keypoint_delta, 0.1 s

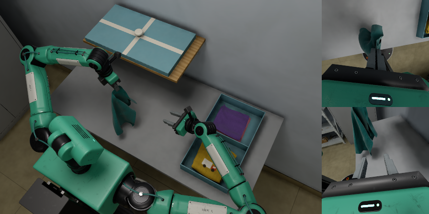R -53 1171 624, -73 42 54, 60 1 80, 43. L -297 1101 754, 17 99 -5, 65 -14 -75, 2. Base. Camera 1452, -7 86 50, 100 8 0

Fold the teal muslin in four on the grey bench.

R501498498499498499498497499 L515482490498500498508499494 B500500500
